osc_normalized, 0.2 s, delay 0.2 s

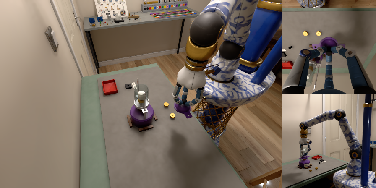R 499 125 194, 1 0 -100, 69 72 1, 12, tips 0 -15 146, 12 7 146, -12 7 146. Base. Camera 804 342 567, -35 -62 -70, -86 51 -2

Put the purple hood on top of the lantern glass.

[0.149, -0.174, 0.176, 0.000, 0.000, 0.000, 0.99, 0.000, 0.000, 0.000, 0.000, 0.000, 0.000, 0.000, 0.000, 0.000, 0.000, 0.000, 0.000]
